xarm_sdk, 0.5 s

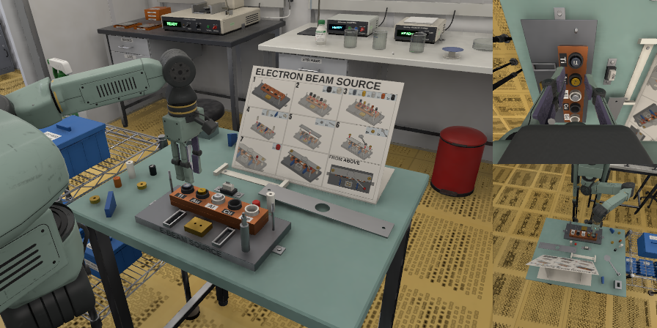R 667 104 115, 0 0 -100, 100 0 0, 34. Base. Camera 40 -482 595, 72 49 -49, 54 -84 -5
arm.set_servo_cartesian([666.6, 104.0, 115.2, -179.9, 0.0, 90.1])
arm.set_gripper_position(238)
base.move(0.0, 0.0, 0.0)

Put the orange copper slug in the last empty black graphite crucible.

arm.set_servo_cartesian([659.9, 217.3, 119.7, -179.9, 0.0, 90.1])
base.move(0.0, -0.2, 0.0)
